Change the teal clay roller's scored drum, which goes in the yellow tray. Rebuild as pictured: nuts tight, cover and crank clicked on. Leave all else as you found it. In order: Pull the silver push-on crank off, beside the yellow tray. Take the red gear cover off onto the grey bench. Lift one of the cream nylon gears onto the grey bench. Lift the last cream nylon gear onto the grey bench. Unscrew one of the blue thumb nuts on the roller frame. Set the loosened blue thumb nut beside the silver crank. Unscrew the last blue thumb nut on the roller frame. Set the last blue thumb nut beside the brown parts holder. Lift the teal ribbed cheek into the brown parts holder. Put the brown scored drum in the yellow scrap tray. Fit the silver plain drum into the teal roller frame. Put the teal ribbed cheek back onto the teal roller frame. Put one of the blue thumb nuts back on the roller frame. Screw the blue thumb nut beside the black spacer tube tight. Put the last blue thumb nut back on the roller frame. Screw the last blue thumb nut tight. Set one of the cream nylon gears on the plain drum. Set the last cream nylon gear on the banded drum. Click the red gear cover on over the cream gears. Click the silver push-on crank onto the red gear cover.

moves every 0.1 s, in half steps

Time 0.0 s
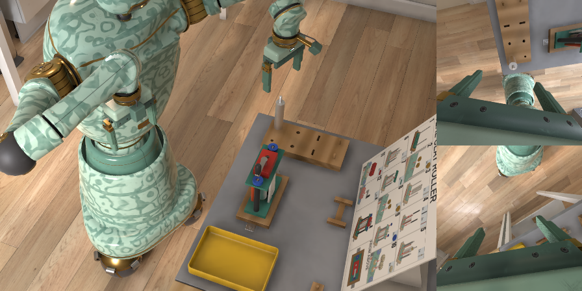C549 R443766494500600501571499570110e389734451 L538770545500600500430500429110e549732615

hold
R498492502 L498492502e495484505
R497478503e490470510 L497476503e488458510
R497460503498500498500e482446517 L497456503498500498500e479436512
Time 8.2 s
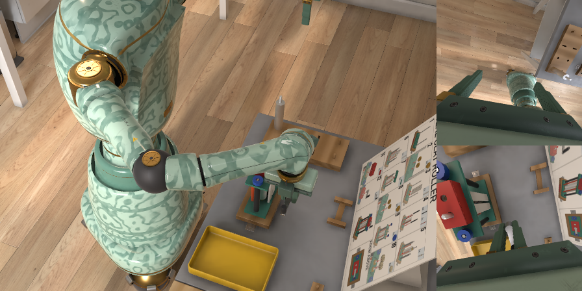C549 R538788458507598518592501461015e463739443 L562754599500600499464500407110e527711661

R531586460514500493500
R526592467512500492500
R518596475507500495500
R510592484
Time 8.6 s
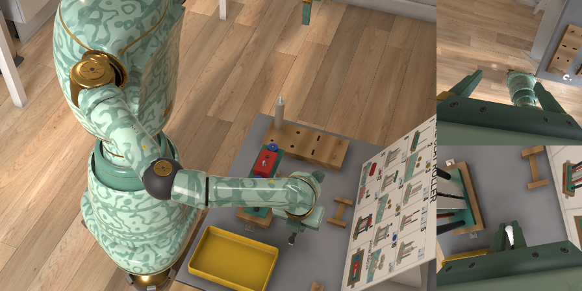C549 R544807451510596526592501461015e466750446 L562754599500600499464500407110e527711661

R506570493
R500544498
R500520502
hold
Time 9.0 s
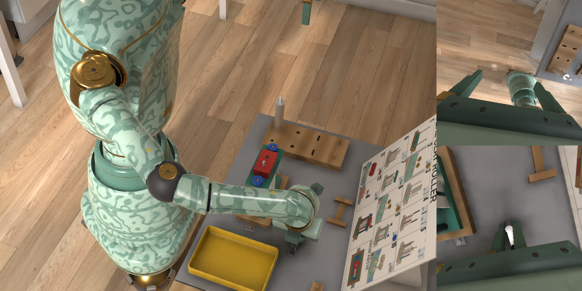C549 R544815450511596525592500461015e468755448 L561754599500600499464500407110e527711661

hold
hold
R498502502500500500515
hold
hold
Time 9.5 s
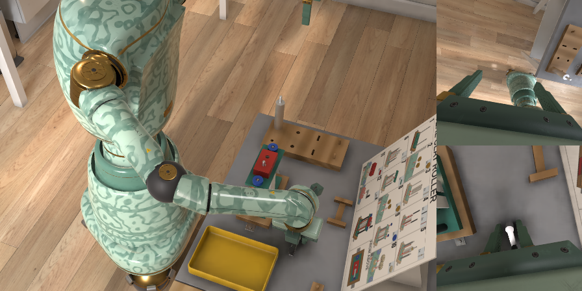C549 R544816450511596525592500461030e467755448 L562754599500600499464500407110e527712661

hold
R500480500
R500446500498500502500
R497416503493500503500
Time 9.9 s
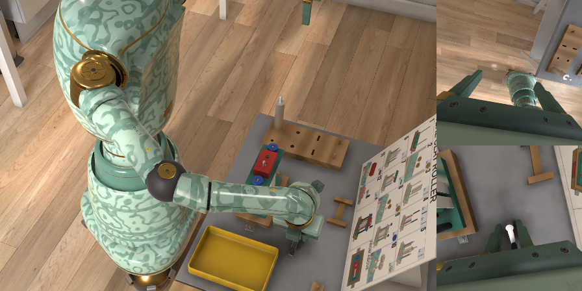C549 R544811450510596525592500461030e467752448 L562754598500600499464500407110e527711661

R492398507489500504500
R487394514486500507530
R480394524484500507500
R473400539484500507500
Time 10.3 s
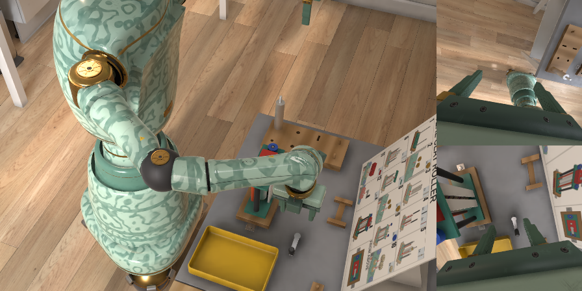C549 R541789453507599515592499461060e466739445 L562754599500600499464500407110e527711661

R467408550484500507500
R460420561484500507500
R454434572486500507500
R448456581489500506500e498478502
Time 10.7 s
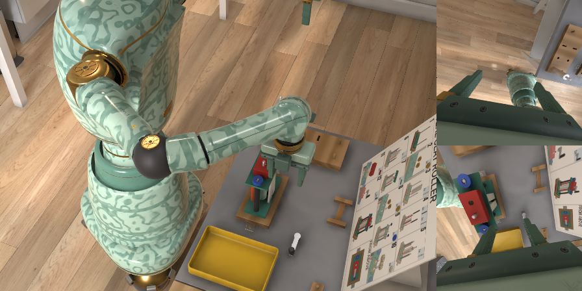C549 R534773464503600505592499461060e464728445 L562754599500600499464500407110e527711661

R447482585493500505500
R456512570
R471540547
R485552523
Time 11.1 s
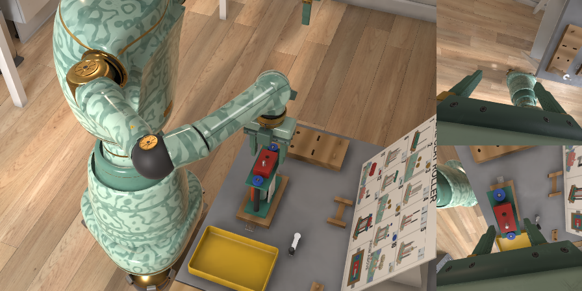C549 R524773480501600499592499461060e463730444 L562754599500600499464500407110e527711661

R494550509
R497534503
R500514502
hold
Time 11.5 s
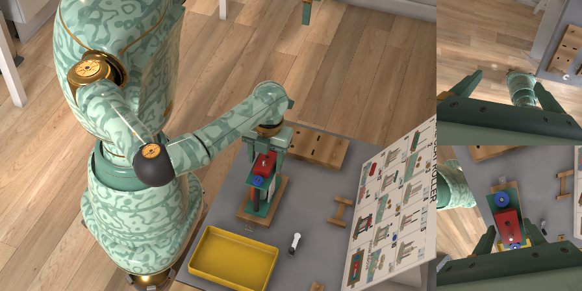C549 R524781481500600500592500461060e463734444 L562754599500600499464500407110e527711661

R498500500
R498500500500500500470
hold
hold
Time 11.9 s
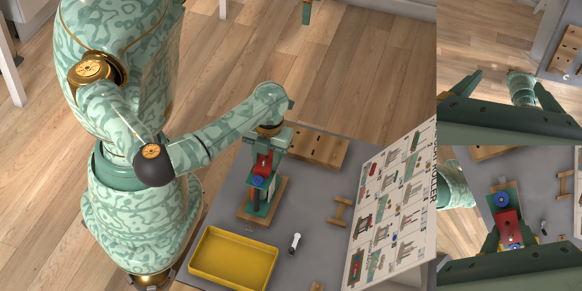C549 R524781481500600500592500461040e463735444 L562754599500600499464500407110e527711661

hold
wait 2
R498476502
R498456502
R498446502
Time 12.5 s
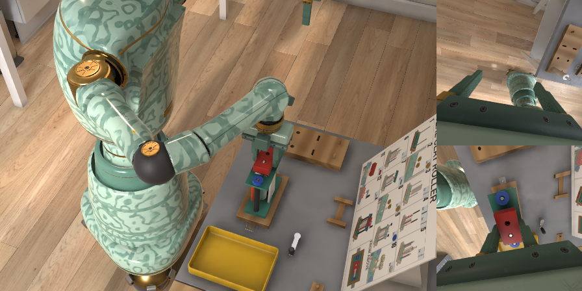C549 R524777481500600500592500461040e463732444 L562754599500600499464500407110e527711661

R502450498
R516458493
R532472486
R556502479
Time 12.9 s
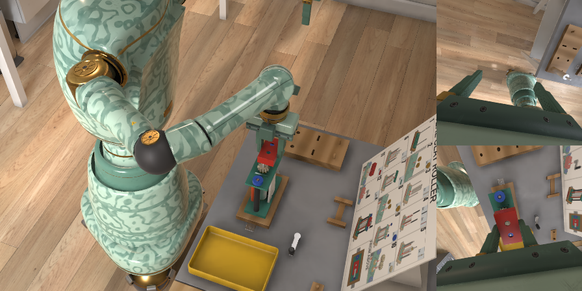C549 R527768480500600500592500461040e465726446 L562754599500600499464500407110e527711661

R573530473
R574556471
R567572474
R554584477
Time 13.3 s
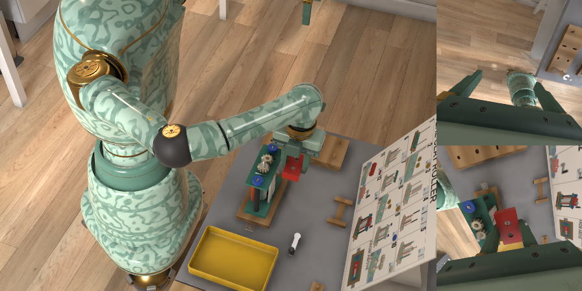C549 R542778474499600501592501461040e474731453 L562754599500600499464500407110e527711661

R545592483498498498500
R534598487
R524600491
R516602493e511566517
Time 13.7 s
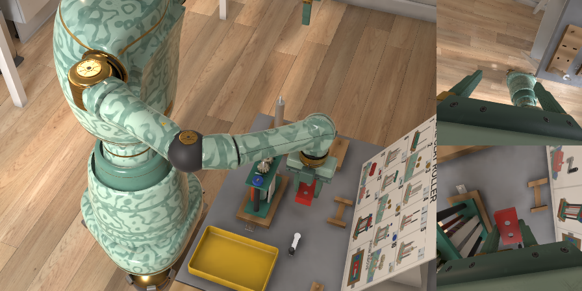C549 R550799471500600500592500461040e480742458 L562754599500600499464500407110e527711661

R507600497
R502576500
R500544502
R498520502
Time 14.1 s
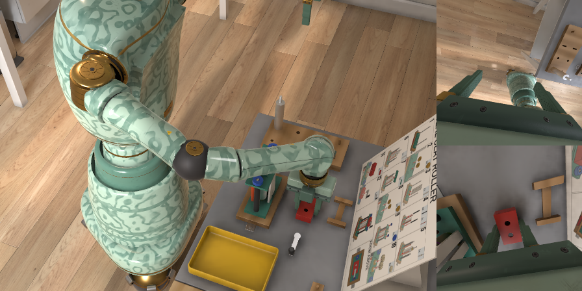C549 R552815470500600500592500461040e481752461 L562754599500600499464500407110e527711661

R498506500
hold
hold
hold
R498500500500500500517
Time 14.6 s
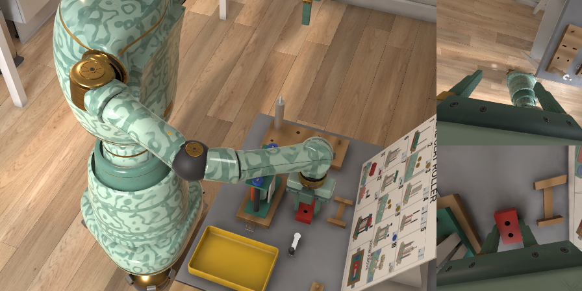C549 R552816470500600500592500461040e481752461 L562754599500600499464500407110e527711661

hold
hold
hold
R500480502
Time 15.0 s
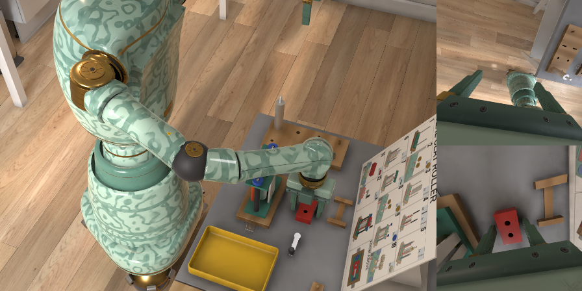C549 R552816470500600500592500461057e481752460 L562754599500600499464500407110e527711661

R500450502
R496422499
R491404502
R485398503500500502490
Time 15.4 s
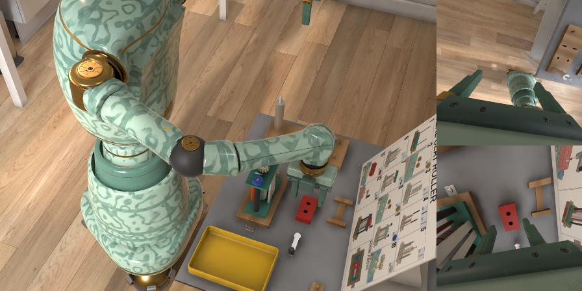C549 R551801471501600500592499461057e480744458 L562754599500600499464500407110e527711661

R476398505
R465402509
R454406513
R441416516500500500500
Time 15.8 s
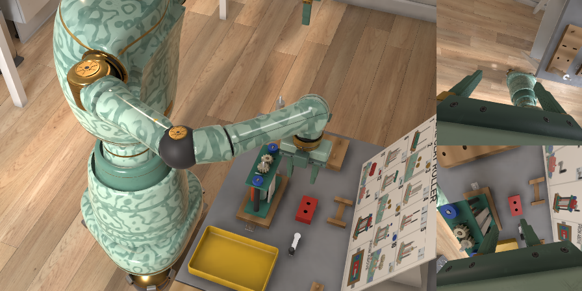C549 R545783472500600500592500461047e475732453 L562754599500600499464500407110e527711661

R426428519e453470463
R420452521
R422480520
R437510517
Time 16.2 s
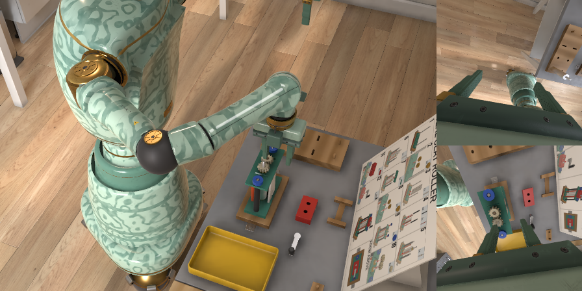C549 R528770477501600499592499462047e464727445 L562754599500600499464500407110e527712661

R459536511
R480550506
R493548503
R496532501
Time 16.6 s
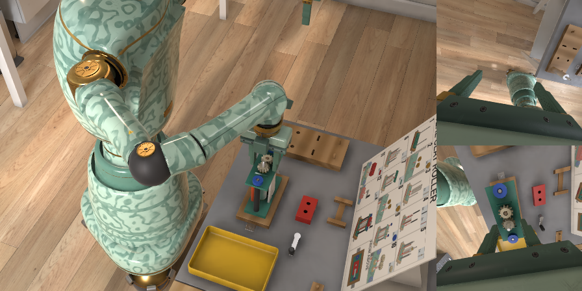C549 R523779478500600499592500462047e461733442 L562754599500600499464500407110e527712661

R498514502
hold
hold
R498498500500500500476
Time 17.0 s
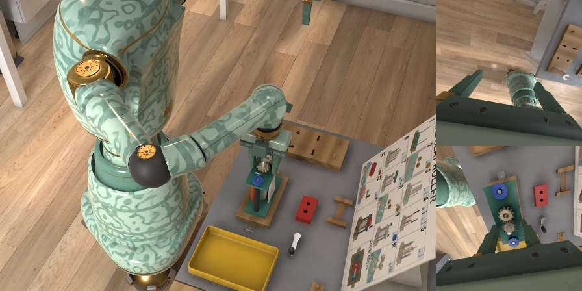C549 R522781478500600499592500461047e461734442 L562754599500600499464500407110e527711661

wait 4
R500500500500500500491
hold
hold
R500478500
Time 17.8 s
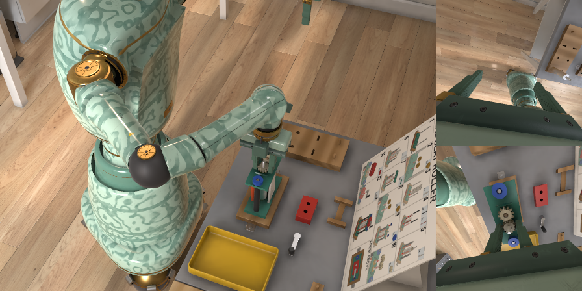C549 R522781478500600499592500461029e461734442 L562754599500600499464500407110e527711661

R500456500
R502446502
R508452502
R525468506
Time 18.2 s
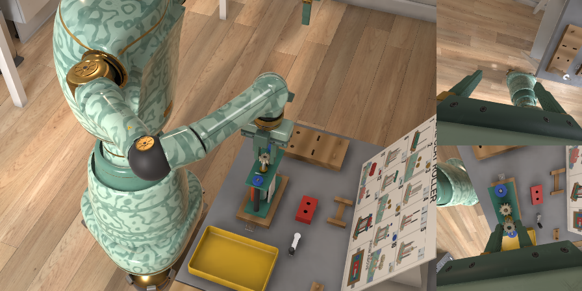C549 R523771478500600500592500461029e462728443 L562754599500600499464500407110e527711661

R547488510
R567516512
R577542515
R577562515
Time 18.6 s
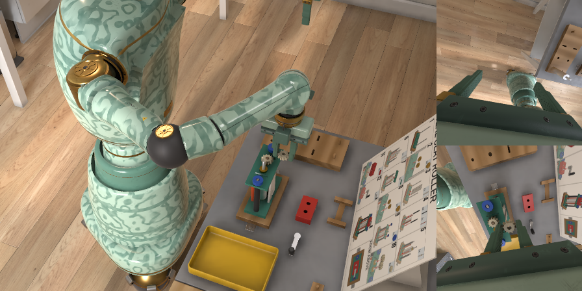C549 R534772480499600500592501461029e472728451 L562754599500600499464500407110e527711661

R568572515
R559580513
R551588511
R543594507e529562537
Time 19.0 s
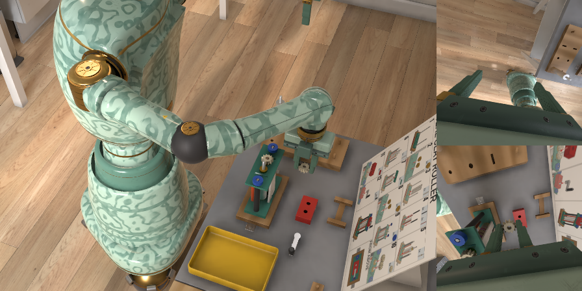C549 R550790483499600500592501461029e482737461 L562754599500600499464500407110e527711661

R534598505
R522600505
R511594504
R503572503500500498500
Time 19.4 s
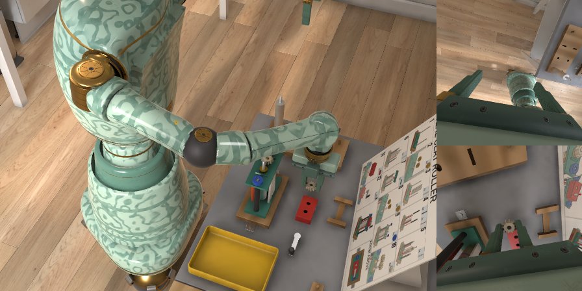C549 R556811484499600500592501461029e486750468 L562754599500600499464500407110e527711661

R500544500
R498520500
hold
hold
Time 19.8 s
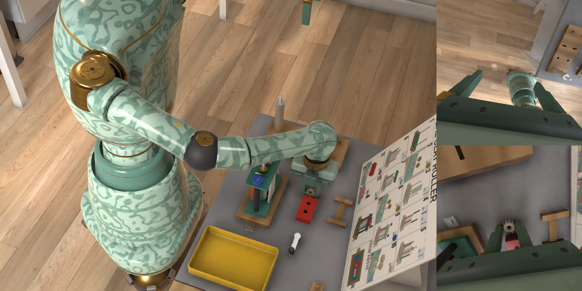C549 R556817484500600500592500461029e486753469 L562754599500600499464500407110e527711661

hold
R498500500500500500514
hold
hold
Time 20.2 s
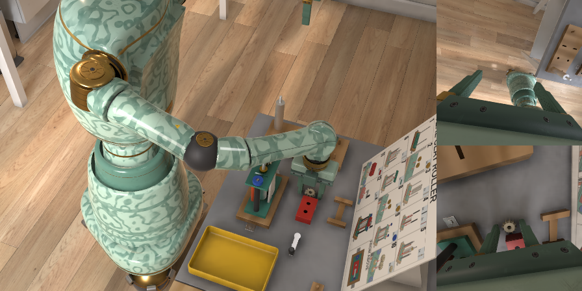C549 R556817484500600500592500461043e486753468 L562754599500600499464500407110e527711661

R500498500
R500480500
R498446500
R494416499
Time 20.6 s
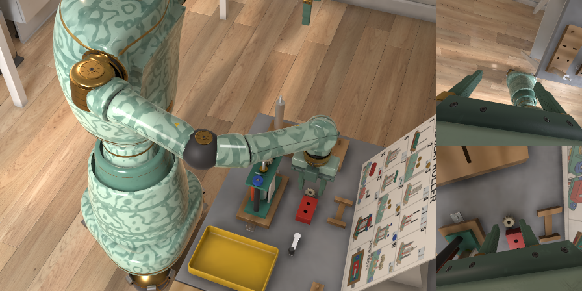C549 R556810484500600500592500461043e486750467 L562754599500600499464500407110e527711661

R490402500
R482398500500500500504
R471400500
R459404499e474452468
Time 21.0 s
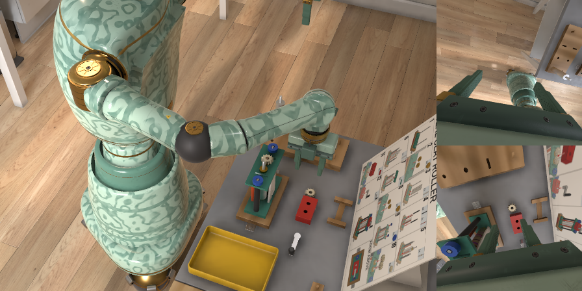C549 R551788484501600500592499461047e483738462 L562754599500600499464500407110e527711661

R449410499
R438418501
R426428500
R420450499
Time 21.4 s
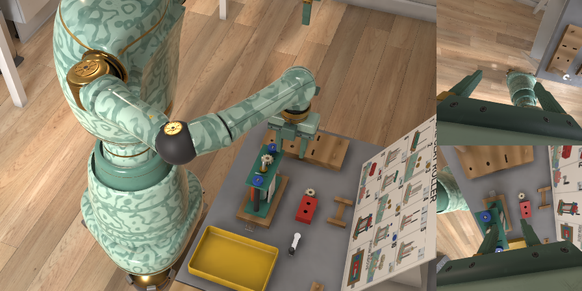C549 R537772484501600499592499462047e475729453 L562754599500600499464499407110e527711661

R420476499502502502500
R436506501
R461536502
R481550502
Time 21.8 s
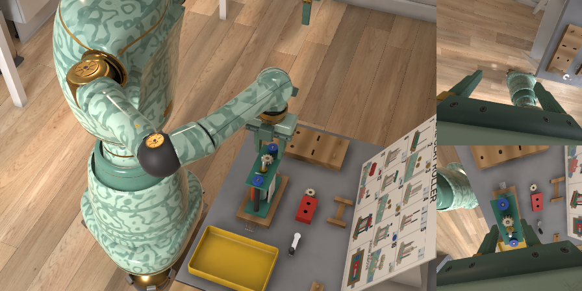C549 R526775484500600500592499461047e466730446 L562754599500600499464500407110e527711661

R492546500
R496530499
R498514500
hold
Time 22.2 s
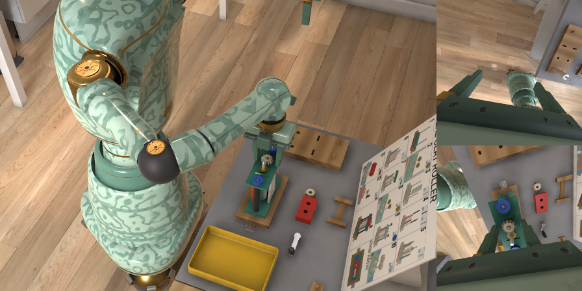C549 R525781484500600500592500461047e466734445 L562754599500600499464500407110e527711661

hold
R498498502500500500476
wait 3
R500500500
R500500500500500500490
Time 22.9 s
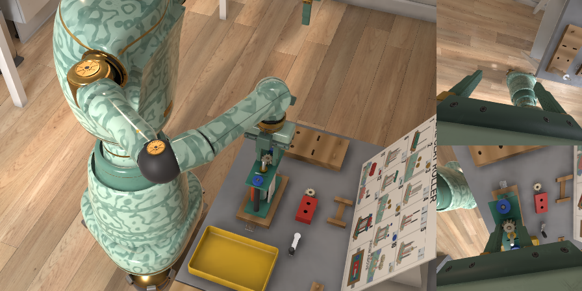C549 R525781484500600500592500461029e466734445 L562754599500600499464500407110e527711661

hold
hold
hold
R500478500
R504458501
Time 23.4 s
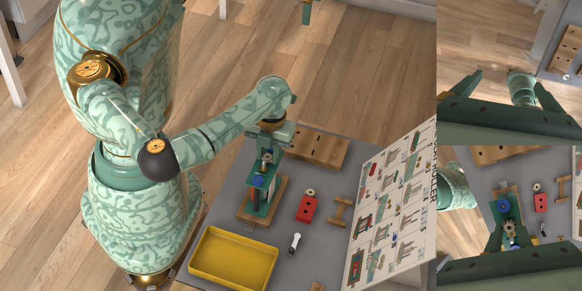C549 R525779484500600500592500461029e466733445 L562754599500600499464500407110e527711661

R523458507
R546472512
R572496518
R585520523e563514557
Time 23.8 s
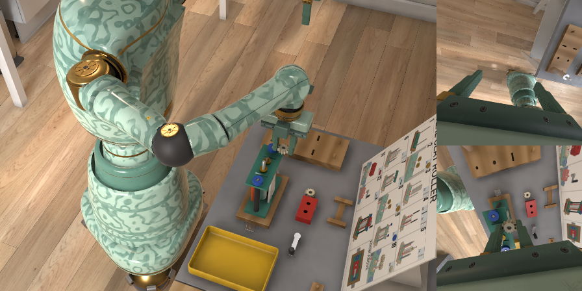C549 R535774487499600500592501461029e473729452 L562754599500600499464500407110e527711661

R585542523
R577560521
R566574518
R554584516
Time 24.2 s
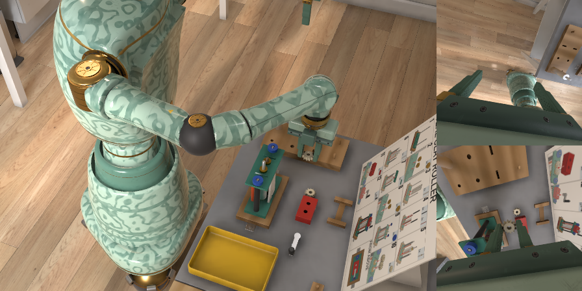C549 R553788491499600500592501461029e485735465 L562754599500600499464500407110e527711661

R541592511
R529598508
R517600506498498498500
R510596502
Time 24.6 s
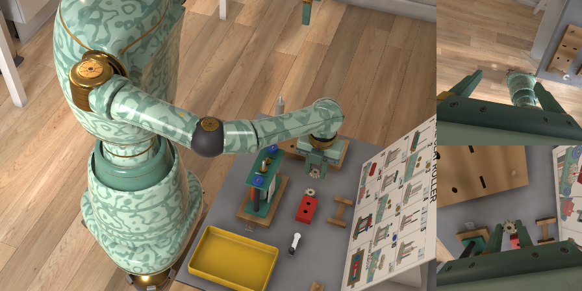C549 R559806493499600500592501461029e490747473 L562754599500600499464500407110e527712661

R504572501500500498500
R500544502
R498520500
hold
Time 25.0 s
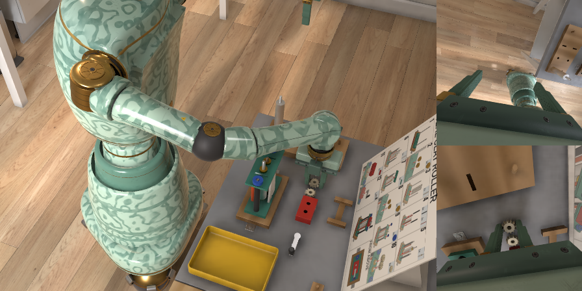C549 R559817493500600500592500461029e490753476 L562754599500600499464500407110e527712661

hold
hold
R498500502500500500513
hold
hold
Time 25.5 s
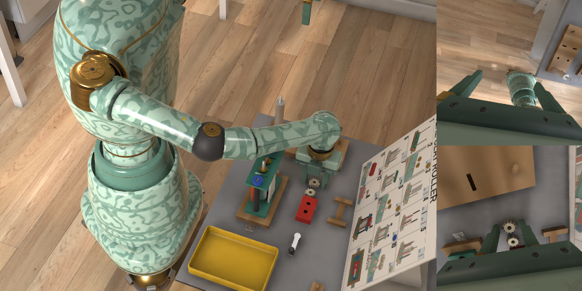C549 R559817493500600500592500461042e490753475 L562754599500600499464500407110e527712661

hold
R498478498
R498442498
R493414496e494458478
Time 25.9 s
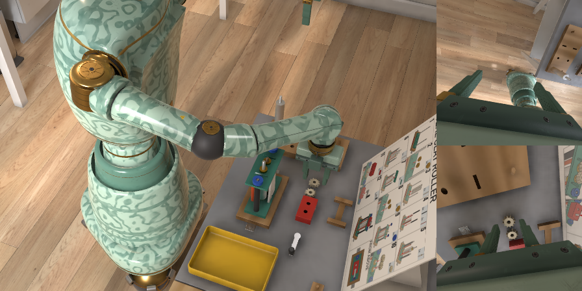C549 R559812492500600500592500461042e490750474 L562754599500600499464500407110e527712661

R482402490
R471400481500500500503
R462402477
R453408473500514502500
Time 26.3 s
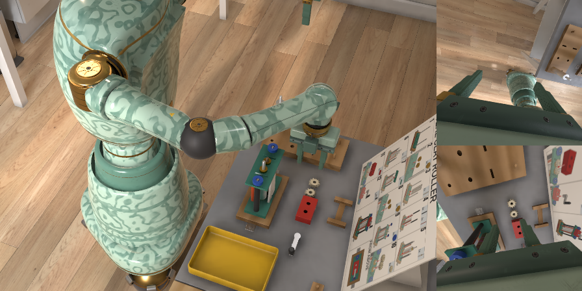C549 R552788489501600500592499460045e486739465 L562754599500600499464500407110e527712661

R446412468500534502500
R441420463500548500500
R433426459500552500500
R426436455502552500500
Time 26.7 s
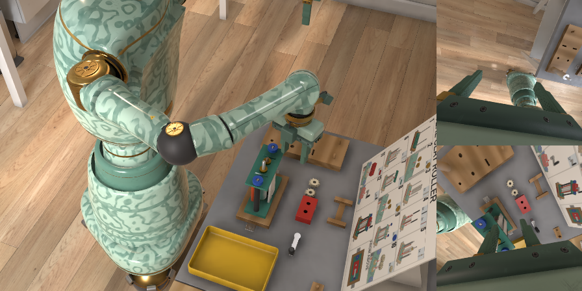C549 R539772481501600500573499432045e475730454 L562754599500600499464499407110e527712661

R420446452502554502500e434486447
R418468452500552502500e431502448
R422494454500548502500
R436528464500540502500
